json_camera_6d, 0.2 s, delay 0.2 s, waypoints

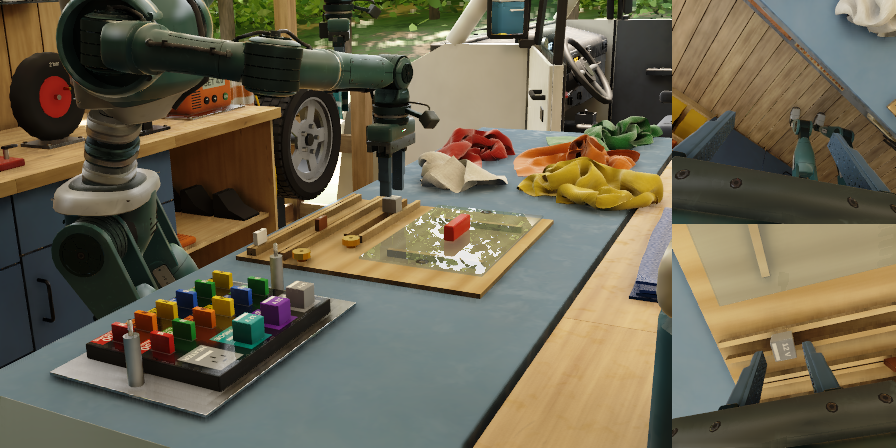R 103 -69 1506, 2 96 29, -48 26 -84, 44. L 10 -353 1894, 3 96 29, -3 29 -96, 110. Base. Camera 435, -3 -96 -29
{"right": {"position": [0.103, -0.069, 1.506], "rotation": [0.878, 0.116, -0.464, -0.477, 0.263, -0.839], "gripper": 0.044}, "left": {"position": [0.010, -0.353, 1.894], "rotation": [0.999, -0.022, -0.039, -0.031, 0.287, -0.958], "gripper": 0.110}, "base": [0.000, 0.000, 0.000]}

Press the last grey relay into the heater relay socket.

{"right": {"position": [0.103, -0.068, 1.507], "rotation": [0.875, 0.102, -0.473, -0.482, 0.265, -0.835], "gripper": 0.044}, "left": {"position": [0.010, -0.353, 1.894], "rotation": [0.999, -0.023, -0.039, -0.031, 0.286, -0.958], "gripper": 0.110}, "base": [0.000, 0.000, 0.000]}
